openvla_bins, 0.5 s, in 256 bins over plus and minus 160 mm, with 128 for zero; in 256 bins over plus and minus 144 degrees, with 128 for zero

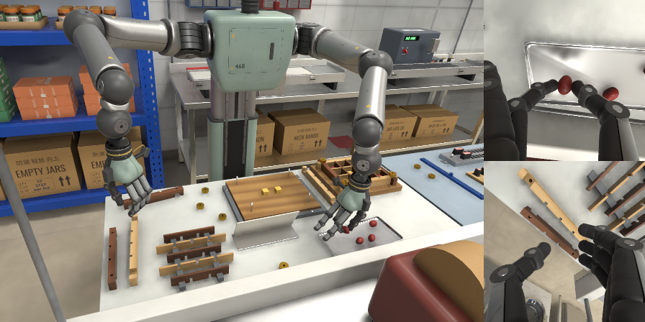R -299 111 857, -4 86 50, 92 22 -31, 36, tips 0 -27 145, 23 26 147, 0 26 147, -23 26 147. L 316 201 988, -8 87 49, 93 -12 36, 15, tips 0 18 145, 23 -90 139, 0 -15 147, -23 -90 139. Base. Camera 713, 4 -86 -50

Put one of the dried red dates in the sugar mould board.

128 128 128 128 128 128 72 128 128 128 128 128 128 128 128 128 128 128 128 86 67 166 126 164 149 1 128 128 128 128 128 128 128 128 128 128 128 128 128 128 128
